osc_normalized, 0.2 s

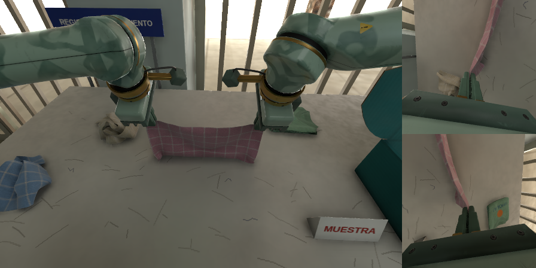R 572 -115 146, 40 0 -92, 92 0 40, 2. L 573 143 146, 40 -1 -92, -92 1 -40, 2. Base. Head 3 42. Camera 221 4 425, 74 4 -67, 5 -100 0

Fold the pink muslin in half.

[-0.102, -0.002, -0.087, 0.001, -0.013, -0.001, 0.90, -0.102, 0.002, -0.089, 0.003, -0.008, 0.000, 0.90, 0.000, 0.000, 0.000, 0.000, 0.000]
